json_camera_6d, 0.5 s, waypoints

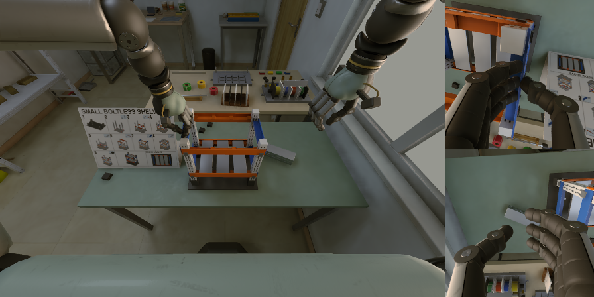R 299 -82 443, 0 62 78, -100 2 -2, 17, tips 0 -18 145, 23 16 146, 0 16 147, -23 16 147. L -142 -65 529, 13 60 79, -99 13 7, 0, tips 0 9 144, 23 -4 146, 0 -5 146, -23 -6 145. Base. Head 0 52. Camera 1419, 0 -62 -79
{"right": {"position": [0.299, -0.082, 0.443], "rotation": [0.031, 0.782, -0.622, -1.000, 0.024, -0.020], "gripper": 0.017, "thumb": [0.000, -0.018, 0.145], "index": [0.023, 0.016, 0.146], "middle": [0.000, 0.016, 0.147], "ring": [-0.023, 0.016, 0.147]}, "left": {"position": [-0.142, -0.065, 0.529], "rotation": [0.068, 0.791, -0.608, -0.989, 0.135, 0.065], "gripper": 0.000, "thumb": [0.000, 0.009, 0.144], "index": [0.023, -0.004, 0.146], "middle": [0.000, -0.005, 0.146], "ring": [-0.023, -0.006, 0.145]}, "base": [0.000, 0.000, 0.000], "head": [-0.001, 0.901]}

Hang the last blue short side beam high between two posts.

{"right": {"position": [0.300, -0.083, 0.444], "rotation": [0.031, 0.782, -0.623, -1.000, 0.024, -0.020], "gripper": 0.017, "thumb": [0.000, -0.019, 0.145], "index": [0.023, 0.017, 0.146], "middle": [0.000, 0.016, 0.147], "ring": [-0.023, 0.016, 0.147]}, "left": {"position": [-0.146, -0.048, 0.548], "rotation": [0.070, 0.783, -0.618, -0.988, 0.138, 0.063], "gripper": 0.000, "thumb": [0.000, -0.023, 0.122], "index": [0.023, 0.013, 0.137], "middle": [0.000, 0.014, 0.136], "ring": [-0.023, 0.010, 0.137]}, "base": [0.000, 0.000, 0.000], "head": [-0.002, 0.901]}
